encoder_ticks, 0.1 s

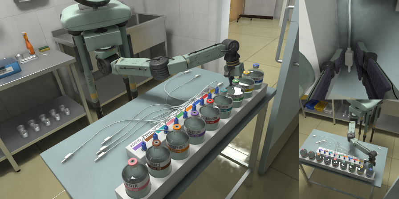R joints -31 94 -83 55 80 -87 -30, 611 614 24, 18 17 -97, -88 -42 -23, 25. Torso joints 584. Base. Camera 1464 -99 666, -82 21 -53, 31 94 -12
1690,3120,1102,2678,2958,1054,1710,25,584,0,0,2048

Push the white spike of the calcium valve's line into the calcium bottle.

1690,3120,1102,2678,2958,1055,1709,0,584,0,0,2048
